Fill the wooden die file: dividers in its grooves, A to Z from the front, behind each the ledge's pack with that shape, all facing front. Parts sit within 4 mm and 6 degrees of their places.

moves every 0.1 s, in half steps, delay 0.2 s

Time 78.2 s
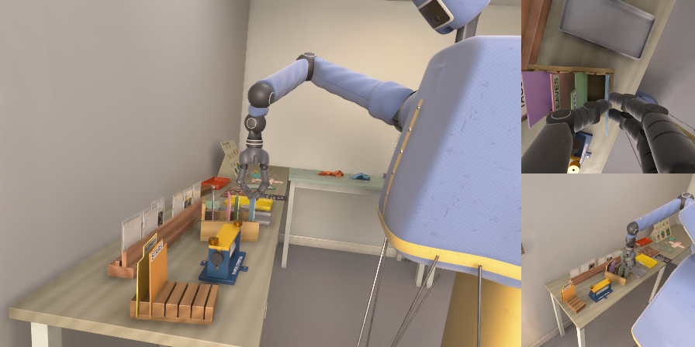C510 R500568522505600505598494518000t500490676i515509677m485510678e548435599

hold
R502498496t500493501i500504500m500504500
hold
Rt500494500
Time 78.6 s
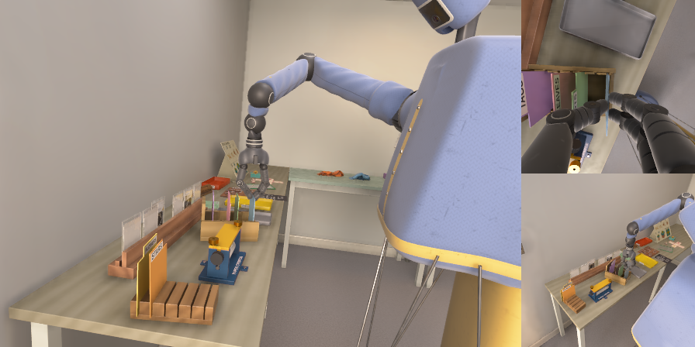C510 R500568521505600505598494518000t500489676i515510677m485510678e548435598

Rt500495500i500504500m500504500
Rt500499500m500502500
Rt500501500
Ri500500501
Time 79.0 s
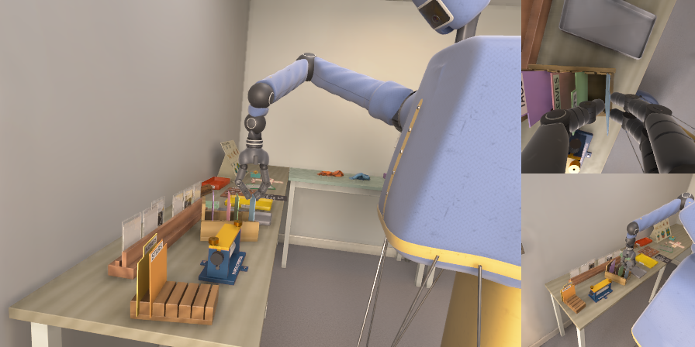C510 R500568521505600505598494518010t500482676i515514677m485514678e548435598

Ri500500501
hold
hold
R502480498
R502460496
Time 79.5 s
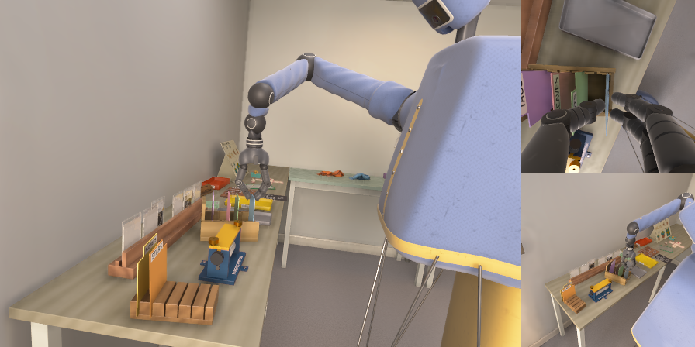C510 R500568521505600505598494518008t500484676i515515678m485515678e548435598

R498444490
R494442476
R481458446500502500500e473472463
R470482419500504498500e443482441
